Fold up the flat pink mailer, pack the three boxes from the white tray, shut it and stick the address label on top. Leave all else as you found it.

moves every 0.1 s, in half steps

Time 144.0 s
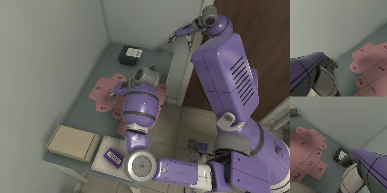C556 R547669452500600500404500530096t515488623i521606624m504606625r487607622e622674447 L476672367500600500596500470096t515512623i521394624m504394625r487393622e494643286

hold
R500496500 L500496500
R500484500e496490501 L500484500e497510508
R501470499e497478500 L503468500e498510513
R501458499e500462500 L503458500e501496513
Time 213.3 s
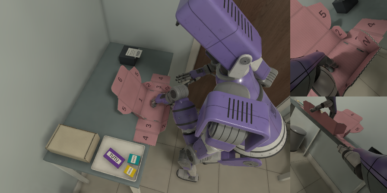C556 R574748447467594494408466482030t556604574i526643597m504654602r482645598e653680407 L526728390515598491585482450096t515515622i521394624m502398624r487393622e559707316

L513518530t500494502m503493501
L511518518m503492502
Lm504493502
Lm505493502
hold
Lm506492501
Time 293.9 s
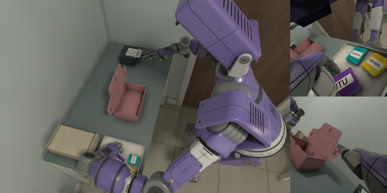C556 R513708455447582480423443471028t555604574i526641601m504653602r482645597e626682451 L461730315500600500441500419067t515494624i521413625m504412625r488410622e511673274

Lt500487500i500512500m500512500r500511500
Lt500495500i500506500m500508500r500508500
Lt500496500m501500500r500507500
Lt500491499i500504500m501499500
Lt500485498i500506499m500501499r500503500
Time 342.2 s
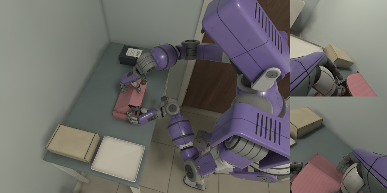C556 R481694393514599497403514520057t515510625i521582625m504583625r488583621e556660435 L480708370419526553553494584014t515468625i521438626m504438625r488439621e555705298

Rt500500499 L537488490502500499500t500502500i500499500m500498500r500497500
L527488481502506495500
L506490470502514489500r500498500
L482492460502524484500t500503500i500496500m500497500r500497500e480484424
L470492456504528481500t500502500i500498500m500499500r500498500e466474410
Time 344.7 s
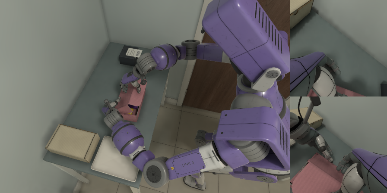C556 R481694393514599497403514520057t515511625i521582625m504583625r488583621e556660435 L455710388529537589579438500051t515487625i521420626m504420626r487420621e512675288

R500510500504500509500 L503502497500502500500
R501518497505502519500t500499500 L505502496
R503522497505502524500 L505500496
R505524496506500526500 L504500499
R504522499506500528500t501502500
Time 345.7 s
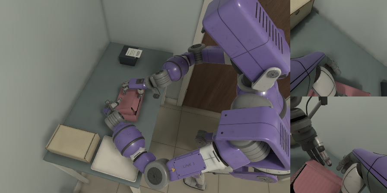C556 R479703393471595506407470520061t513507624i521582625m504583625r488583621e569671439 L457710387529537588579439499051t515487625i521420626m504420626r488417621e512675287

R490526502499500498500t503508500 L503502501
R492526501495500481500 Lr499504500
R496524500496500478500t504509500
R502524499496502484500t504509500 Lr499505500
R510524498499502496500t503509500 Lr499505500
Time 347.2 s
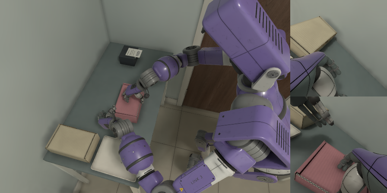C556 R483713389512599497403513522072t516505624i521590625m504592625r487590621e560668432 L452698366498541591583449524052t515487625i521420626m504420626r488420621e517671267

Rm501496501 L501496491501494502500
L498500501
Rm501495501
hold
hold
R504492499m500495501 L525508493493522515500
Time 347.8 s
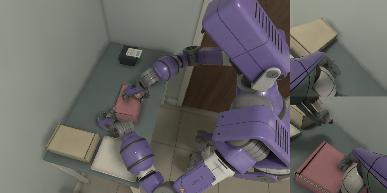C556 R483713389512599497403512522071t515504624i521590625m504591625r487590621e560669433 L452697365495541591582450527052t515487625i521420626m504420626r488420621e518672266

R504476499m500495501 L550518485487542533500
R500462500m500499500 L557522480483550539500
R502460506501500502500t500502500i500497500m500500499r500498500 L552522478483550541500
R514468542503500514500 L545522477483550539500
R529474581506500528500t500504500m499498499r500497500e570494572 L539524474483550539500e498448467
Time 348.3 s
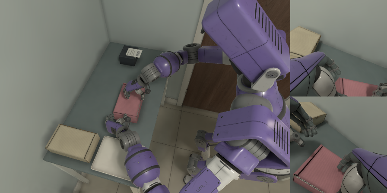C556 R484705390511599498403512522068t516505624i521588625m505587625r488589621e562666436 L464703360514554583598480496052t515487625i521420626m504420626r488420621e522665255

R538480601508500533500m500499500r500497500e596496583 L532520473483550539500
R537482597508500531500t500509500i500496500m500497500r500495500e598496572 L526518473485548538500
R534484588507502529500t499503500m500497500e596494560 L517516472486544535500
R530486578506502528500t500508500i500495500 L508512476487540533500e500486494
R528488579506500528500t500501500m500497500r500497500 L507510478484542532500e509512496
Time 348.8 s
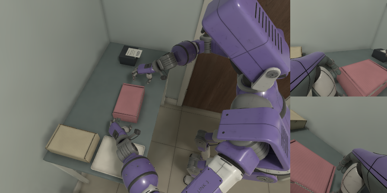C556 R492700416482598505404482522057t515512624i521584625m504584625r488584621e587664455 L471708352525572565589510455052t515487625i521420626m504420626r488420621e520654250

R529490592508500531500t500503500m500499500r500497500 L507510478484546536500
R527494599507502534500t500508499i500495500m500497500r500495500 L502506478485550538500
R526498601507502534500t500501500i500496500m500496500 L496502478483550539500
R522502603508502533500t500502500i500495500m500495500r500495500 L490500480483550541500
R518508604509500535500m500495500r500497500 L485496484483550541500
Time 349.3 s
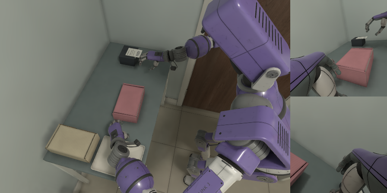C556 R499697445451586512416450521046t515517624i521578625m504579625r488578621e613660461 L471711345519590540550526418052t515487625i521420626m504420626r488420621e521658251

R516512603507500536500t500504500i500498500m499500500r500496500e560514490 L484492491483550539500
R513512602507500536500t499500500m500499500r500499500e549538477 L481486494483550539500
R510514595508500533500t500504500i500495500m500495500r500496500e537572456 L483486496487540533500
R509516580509500529500t500503500m500495500e522600434 L490494497492520518500
R506514573507502525500m500495500r500497500
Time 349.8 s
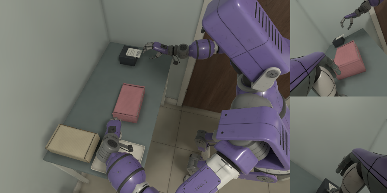C556 R501699470427566517435425515037t515521624i521573625m504573625r488573621e625674452 L467708342503597524509524403052t515487625i521420626m504420626r488420621e516658256

R505524569505504519500t500501500m500500501r500497500e464636377
R504542561504504516500t500507499i500495499m500498500r500498500e432610383
R493556543503502514500t500499500i501500500m501500500e416574408
R480562520t500507499i500495499m500497499e422536442
R479550506t500499501i500501501m500499500e445514468
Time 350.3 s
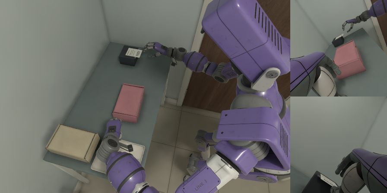C556 R501710483420556520446417514031t515524624i521569625m504571625r488570621e609698427 L467708342503597524509523403052t515487625i521420626m504420626r488420621e516658256

R490524502t500505500i500497500m500498500
R498504501t500497501i500502501 L500500500
hold
Ri500502500
Rm500501500
Li500499500
Lt516492500i500490500m500495501r500499500
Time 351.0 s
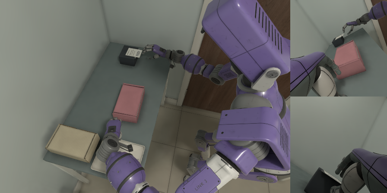C556 R499715484420556520446417514031t515524625i521570625m504570625r488570621e606698425 L466708342503597524509523403052t515487625i521420626m504420626r488420621e516658256

Lt541472493i502468494m500482502r499488501
Lt553449478i504451483m500456497r498473499
Lt539434461i505450474m500442484r496454489
Lt500431454i503470481m500452480r496450477
Lt487455468r497469483
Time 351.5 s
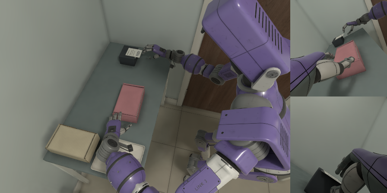C556 R499715484420556520446417514031t515524625i521570625m504570625r488570621e606698425 L467708342503597524509523403042t573419589i526363604m504361615r484374613e516658256

Lt485479485i501494493m500489491r499487490
Lt492495497m500492492r499493493
R498500501t500501500i500499500m500498500r500499500
R484500504 Lt498499500
R468502506t500503500i500498500m500498500r500498500 Lt499499500r500498498
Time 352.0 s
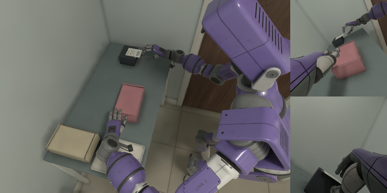C556 R498715484420556520446417514030t515524625i521569625m504569625r488570621e604698426 L467708342503597524509523403030t556397574i527357597m504347602r482356598e516658256

R460502507t500505499r500498500
R460504507t500508498i500496499r500497500
R460502509t500501500i500499500
R462502508500498500500t500503500i500498500m500499500
R476502505t500505499i500497499m500498499
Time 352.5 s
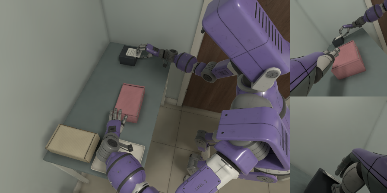C556 R487715486419556520446417514023t515529624i521566625m504568625r488566621e592694428 L467708342503597524509523403029t555396574i527357597m504347602r482355597e516658256

Rt500499500i501500500m499500500
Ri500500501m500498500
Rt500498501i500500501r500498500
Rt500502500i500496500m500496500r500495500
Rt500503500i500494499m500496500
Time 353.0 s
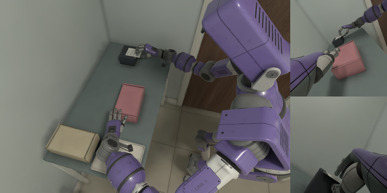C556 R486715486419556520446417514020t515530624i521564626m504565625r488564621e591694428 L466708342503597524509523403029t555396574i527357597m504347602r482355597e516658256

Rt500504500i500494500m500496500r500495500
Rm500496500r500495500
Rt500503500i500496500m500496500r500495500
Rt500503500i500495500m500496500r500495500
Rt500503500i500495500m500496500r500495500
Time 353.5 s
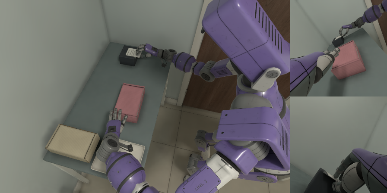C556 R486715486419556520446417514008t515535624i521557625m504559625r488557622e591694428 L466708342503597524509523403029t555396574i527357597m504347602r482355597e516658256

Rt500503500i500495500m500496500r500495500
Rt500504500i500500499m500495500r500496500
Rt500499500i500501499m500495500
Rt500501500i500496499m500500499r500499500
Rt500505498i499494499m500499499r500498499
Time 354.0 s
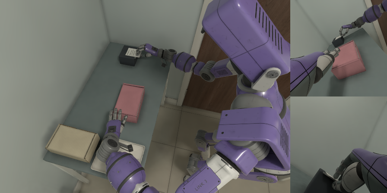C556 R486715486419556520446417513005t515536624i521555625m504555626r488552622e591694428 L467708342503597524509523403029t555396574i527357597m504347602r482355597e516658256

Rt501510497i499492498
R500498500m500498499
R506484500t501506498m500498499
R512466498m500497499r501497499
R524444495i500493498m500498500
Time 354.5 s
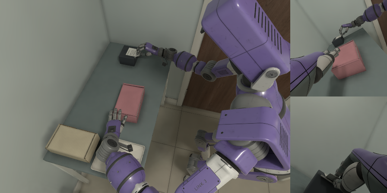C556 R487712486419556520446417514000t515541623i521552625m504554624r488551621e594694429 L466708342503597524509523403029t555396574i527357597m504347602r482355597e516658256

R529430491r500499500
R527430481500500500500i500496499e572486537
R521440466i499496498e568478538
R509456441
R496476418501498502500t500505499i499495498r500499500
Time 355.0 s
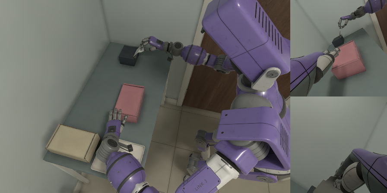C556 R493695478420556520445417514000t515540623i521551625m504553625r487551621e613689440 L467708342503597524509523403029t555396574i527357597m504347602r482355597e516658256

R486492402
R483498395500496500500
R484502391
R483504393
R479502390498498501500e476510492
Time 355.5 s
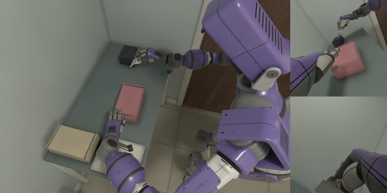C556 R489695450419556519445417512000t515541623i520551625m504553625r487550622e615684445 L467708342503597524509523403029t555396574i527357597m504347602r482355597e516658256

R480502392e470516484
R482502391500496500500e468524473
R482502391t501503499e466530466
R481502394t501500500i500496499e462532461
R480502392500498500500e461532453
